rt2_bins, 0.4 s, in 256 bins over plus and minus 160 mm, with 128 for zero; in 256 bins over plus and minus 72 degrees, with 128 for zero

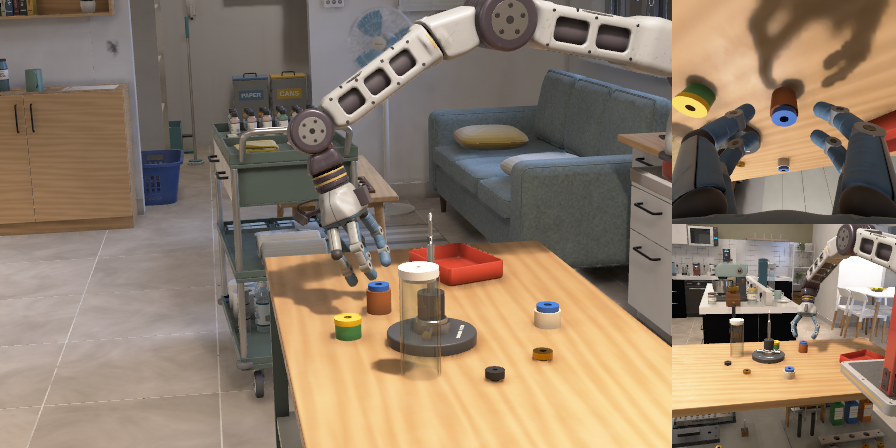R 864 129 75, -34 17 -93, -43 -90 0, 65, tips 18 -40 146, 18 41 147, -18 40 146, -18 -40 147. Camera 1114 1885 572, -11 -97 -23, -99 12 -3

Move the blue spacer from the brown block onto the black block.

0 128 128 107 128 128 128 193 128 139 128 128 117 128 128 117 128 128 139 128
